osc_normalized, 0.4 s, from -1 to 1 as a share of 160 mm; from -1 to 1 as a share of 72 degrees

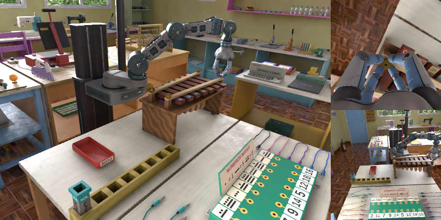R 562 386 259, 0 0 -100, -34 -94 0, 22, tips 0 -20 157, 20 0 157, 0 21 157, -21 0 157. Base. Camera 1126 -845 642, -56 71 -44, 77 64 5

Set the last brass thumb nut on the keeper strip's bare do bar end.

[-0.004, 0.000, 0.000, 0.000, 0.000, -0.164, 0.91, 0.000, 0.000, 0.000, 0.000, 0.000, 0.000, 0.000, 0.000, 0.000, 0.000, 0.000, 0.000, 0.000, 0.000, 0.000]
